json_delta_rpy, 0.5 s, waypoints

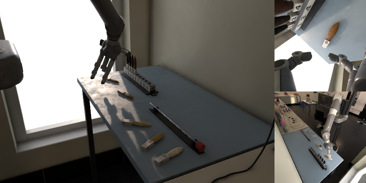R 614 434 87, 5 52 -85, -76 -54 -37, 43, tips 0 -34 158, 30 124 157, 0 32 160, -30 124 157. Camera 130 -786 500, 43 81 -40, 88 -48 -2

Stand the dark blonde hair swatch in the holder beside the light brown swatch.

{"arm": {"position": {"x": -5.6, "y": 6.7, "z": -45.4}, "rotation": {"roll": -8.9, "pitch": 30.9, "yaw": -16.5}, "thumb": {"thumb_x": 0.0, "thumb_y": 0.4, "thumb_z": 0.3}, "index": {"index_x": 0.0, "index_y": -0.1, "index_z": 0.1}, "middle": {"middle_x": 0.0, "middle_y": 0.1, "middle_z": -0.1}, "ring": {"ring_x": 0.0, "ring_y": -0.5, "ring_z": 0.5}}}
